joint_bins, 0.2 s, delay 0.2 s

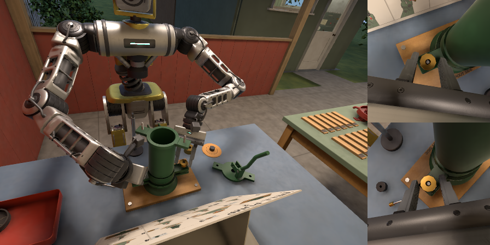R joints 61 19 -60 60 90 -102 -106, 464 -91 85, -45 35 -82, 61 79 0, 38. L joints 48 40 -68 114 40 -66 33, 461 74 85, 46 -33 -82, -59 -81 0, 38. Torso joints 399. Base. Camera 846 -137 570, -73 36 -58, 37 92 11

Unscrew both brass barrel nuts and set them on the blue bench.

111 148 137 165 118 161 191 88 156 127 103 104 201 138 33 88 126 128 128 128
